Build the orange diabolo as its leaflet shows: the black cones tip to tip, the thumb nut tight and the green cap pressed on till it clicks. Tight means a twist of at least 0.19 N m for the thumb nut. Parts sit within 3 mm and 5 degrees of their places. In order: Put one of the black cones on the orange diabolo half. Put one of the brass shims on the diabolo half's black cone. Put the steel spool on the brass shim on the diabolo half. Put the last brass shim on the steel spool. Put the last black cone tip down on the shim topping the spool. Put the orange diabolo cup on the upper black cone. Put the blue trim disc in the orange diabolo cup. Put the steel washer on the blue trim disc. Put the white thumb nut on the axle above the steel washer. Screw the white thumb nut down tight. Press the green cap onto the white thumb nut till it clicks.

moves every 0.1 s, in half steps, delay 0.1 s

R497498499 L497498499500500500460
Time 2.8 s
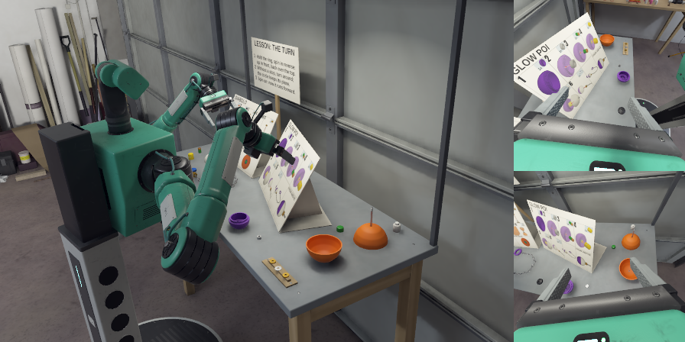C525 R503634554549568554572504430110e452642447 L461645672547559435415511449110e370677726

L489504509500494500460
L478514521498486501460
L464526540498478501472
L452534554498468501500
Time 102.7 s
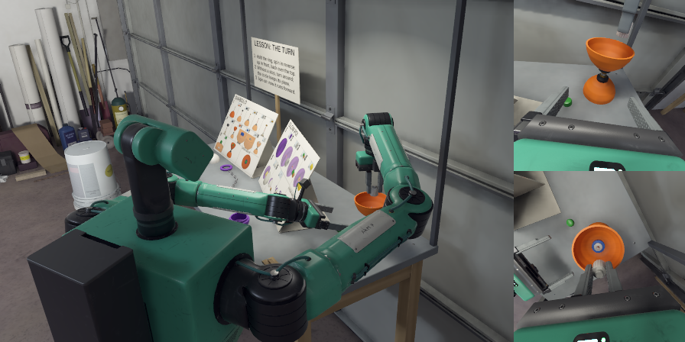C525 R576672564499600500600501504024e572638471 L553697562590537522524499403110e411663569

R499514513 L542548507e532576465
R498504501 L529534505501500497500e524556471
R496498498 L512514504e514528484
Le507510493
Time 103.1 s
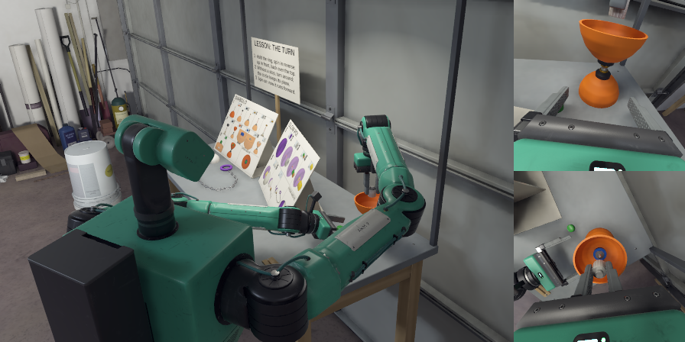C525 R576675567500600501600500504024e569639475 L562707563592534520522500402110e418680562

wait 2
L499498498
hold
R498498497 L501498497
R500498496 L501496497
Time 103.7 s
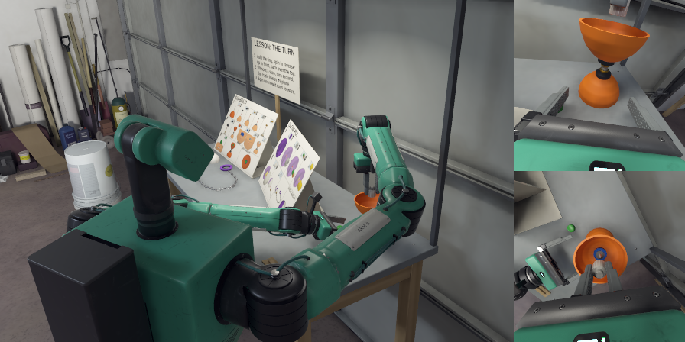C525 R576675567500600501600500504024e569639475 L562707563592534521522500402110e418681561

hold
hold
hold
L523506502e526512486
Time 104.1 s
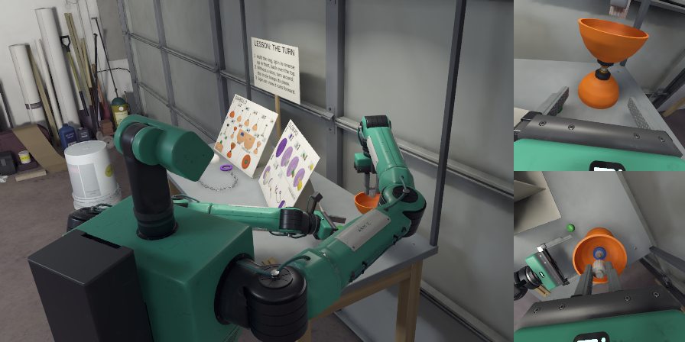C525 R576675567500600501600500504024e569639475 L562707563592534521522500402110e419681561

L549516507500502500500e549526469
L561520506e562524463
L555516508
L548512508
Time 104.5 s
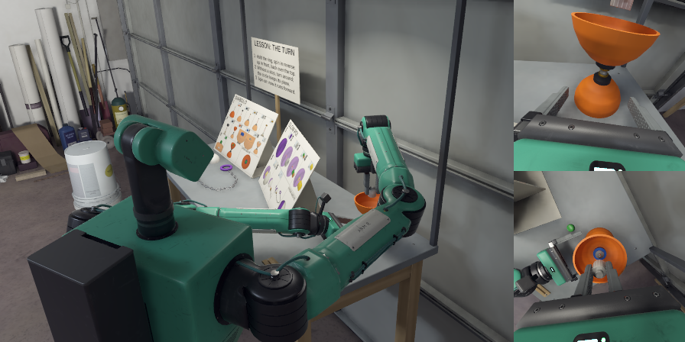C525 R576675567500600501600500504024e569639475 L571710564592534520521500402110e426685556

L540506508
L521502503
L504500500
hold
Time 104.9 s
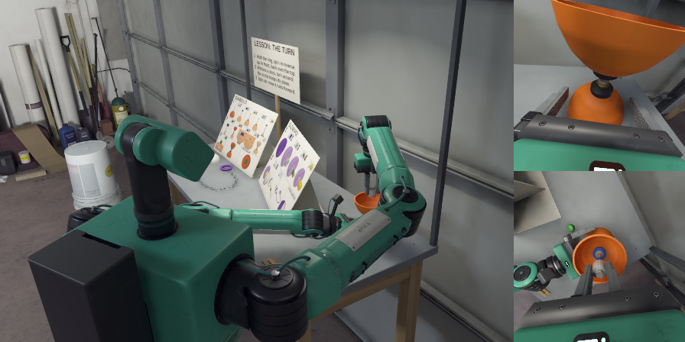C525 R576675567500600501600500504024e569639475 L579712566592534520521500402110e435683552

L496498498500500500497
hold
L497498499
L497496499500500500497
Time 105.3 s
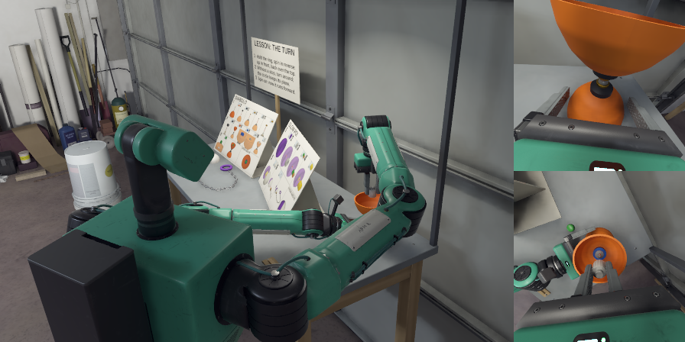C525 R576675567500600501600500504024e569639475 L579712566592534520521500402107e435684552

hold
L497498499500500500497
hold
L499498498500500500497
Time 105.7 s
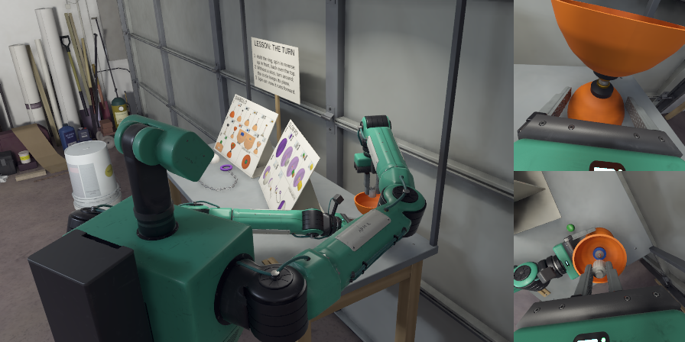C525 R576675567500600501600500504024e569639475 L579712566592534520521500402101e435683552

hold
L498496497500500500497
hold
hold
R496496498
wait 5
L496498498
hold
hold
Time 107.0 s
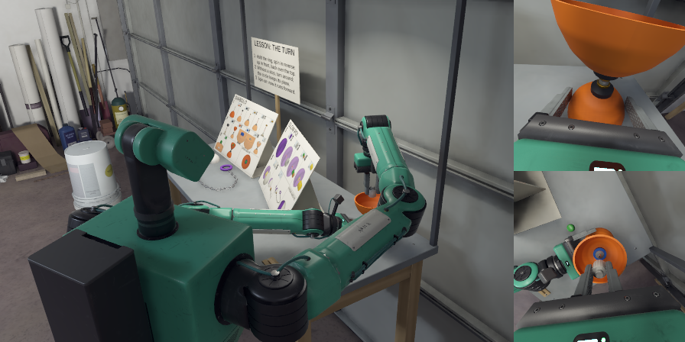C525 R576675567500600501600500504024e569639475 L579712566592535520521500402098e435683552

R497518499
R497536499497500499500
R499544498
R497534499
